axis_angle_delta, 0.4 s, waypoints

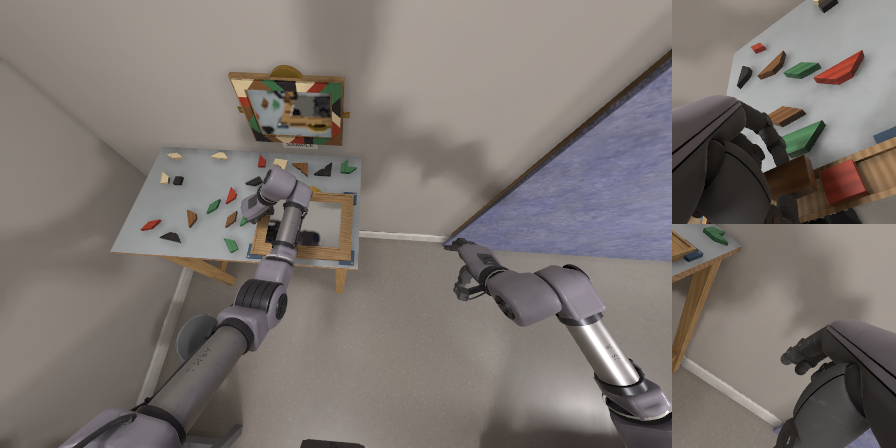R 396 -305 140, 0 0 -100, 100 0 0, 96, tips 15 -12 123, 26 105 124, 5 106 125, -16 106 122, -40 102 103. L 568 291 39, 0 0 -100, 21 -98 0, 13, tips 15 -26 108, 22 -63 110, 5 -45 63, -12 -43 55, -28 -40 51. Base. Head 4 65. Camera 220 4 759, 42 3 -91, 7 -100 0

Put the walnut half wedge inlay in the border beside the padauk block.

right position: 0.0 0.0 0.0
left position: -0.2 -0.7 -0.8; rotation: -0.95 0.18 -0.26 2.6; gripper: 0.0; thumb: 0.1 -1.1 -0.4; index: -0.1 1.2 -0.6; middle: 0.0 0.0 0.0; ring: 0.0 0.0 0.0; little: 0.0 0.0 0.0
base: 0.0 0.0 0.0
